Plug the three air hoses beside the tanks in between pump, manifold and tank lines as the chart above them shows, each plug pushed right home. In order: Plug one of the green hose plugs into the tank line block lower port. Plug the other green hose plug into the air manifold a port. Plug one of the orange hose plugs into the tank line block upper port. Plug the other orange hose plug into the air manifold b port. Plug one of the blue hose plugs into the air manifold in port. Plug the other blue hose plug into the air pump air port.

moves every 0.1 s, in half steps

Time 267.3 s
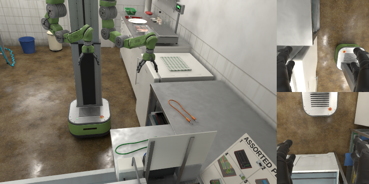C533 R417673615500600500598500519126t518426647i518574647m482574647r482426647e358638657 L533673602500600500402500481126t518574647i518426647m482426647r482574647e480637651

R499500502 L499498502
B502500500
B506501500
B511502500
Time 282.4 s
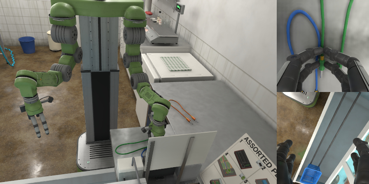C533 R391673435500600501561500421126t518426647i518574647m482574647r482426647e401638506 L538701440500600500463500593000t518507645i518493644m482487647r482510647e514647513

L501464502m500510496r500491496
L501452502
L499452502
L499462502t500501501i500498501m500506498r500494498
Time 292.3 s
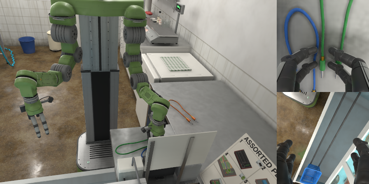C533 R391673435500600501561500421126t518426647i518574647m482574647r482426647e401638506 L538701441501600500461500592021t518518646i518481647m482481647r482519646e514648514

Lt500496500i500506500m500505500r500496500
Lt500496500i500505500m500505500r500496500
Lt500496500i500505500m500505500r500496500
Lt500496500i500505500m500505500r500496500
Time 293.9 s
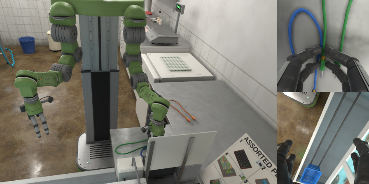C533 R391673435500600501561500421126t518426647i518574647m482574647r482426647e401638506 L538701441501600500461500592005t518510647i518490647m482488647r482513648e514648514

Li500501500r500493498
Li500501500m500505499
L499500504r500493497
L499490504r500492497
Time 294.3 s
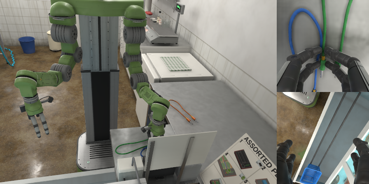C533 R391673435500600501561500421126t518426647i518574647m482574647r482426647e401638506 L538701441501600500461500592004t518510646i518490647m482488648r482512648e514648514

L501474502m500506498r500492497
L501456502m500507498
L499452502m500501499r500500499
L499458502m500499500r500503501
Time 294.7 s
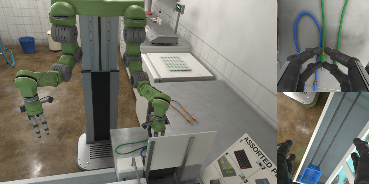C533 R391673435500600501561500421126t518426647i518574647m482574647r482426647e401638506 L538694441500600500461500592004t518510646i518490647m482492647r482506645e514645513

L501470502m500498500r500503501
L501486502
hold
hold
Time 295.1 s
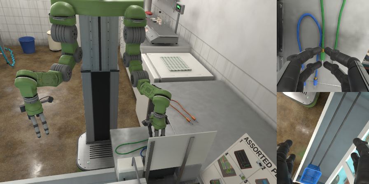C533 R391673435500600501561500421126t518426647i518574647m482574647r482426647e401638506 L538690441500600500461500592004t518510646i518490647m482491647r482509646e514643513

Lt500506500i500494500m500494500r500507500
Lt500511500i500488500m500488500r500512500
Lt500516500i500484500m500484500r500517500
Li500487500m500487500
